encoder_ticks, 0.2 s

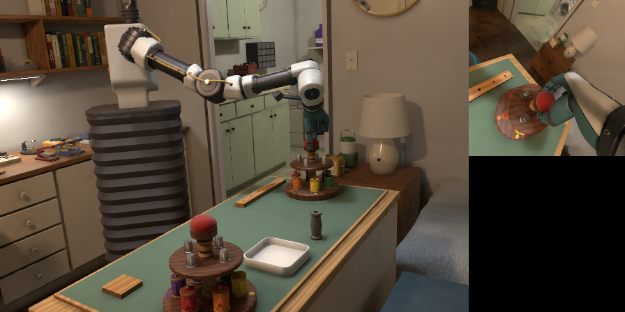R joints 52 33 45 58 -98 -82, 552 -423 173, 0 0 -100, 42 91 0, 45, tips 15 16 125, 24 76 125, 6 76 126, -10 40 66, -21 39 60. Torso joints 446. Base. Camera 115 -1718 479, 14 96 -24, 99 -16 -7
2641,2424,2558,2712,938,1113,45,15,16,125,24,76,125,6,76,126,-10,40,66,-21,39,60,446,0,0,2048

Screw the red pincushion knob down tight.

2658,2422,2533,2701,930,1089,30,15,22,124,24,73,125,6,72,125,-10,40,66,-21,39,59,446,0,0,2048
